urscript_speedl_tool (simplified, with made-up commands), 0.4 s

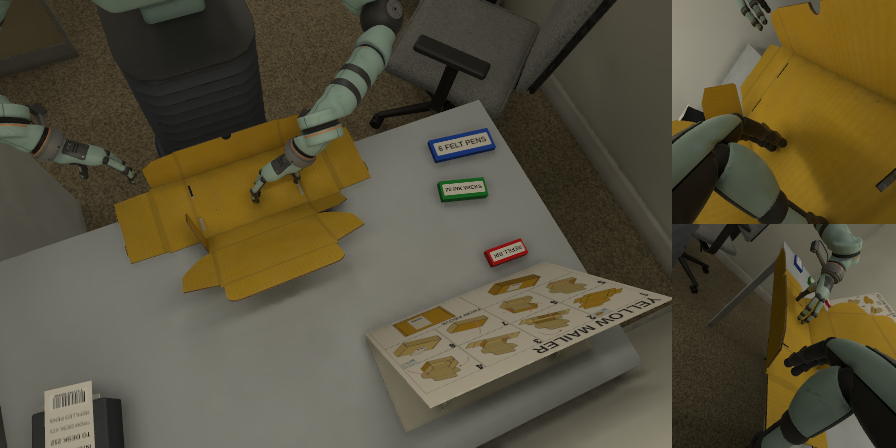R -414 904 463, 10 99 -11, 99 -10 -3, 81, tips 12 -10 103, 18 89 104, 3 89 105. L -71 947 465, 2 100 -9, 91 2 42, 80, tips 14 6 103, 18 -83 106, 3 -90 105. Base. Camera 1760, 6 93 38, 100 -6 0

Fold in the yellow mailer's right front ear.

right: speedl(in_tool([0.096, -0.011, 0.057, -0.05, -0.02, 0.11]), a=5)
right: rq_move(0)
right: set_thumb([0.000, 0.000, 0.000])
right: set_index([0.000, 0.000, 0.000])
right: set_middle([0.000, 0.000, 0.000])
left: speedl(in_tool([0.000, 0.000, 0.000, 0.00, 0.00, 0.00]), a=5)
left: rq_move(50)
left: set_thumb([0.000, 0.000, 0.000])
left: set_index([0.000, 0.000, 0.000])
left: set_middle([0.000, 0.000, 0.000])
set_base([0.000, 0.000, 0.000])
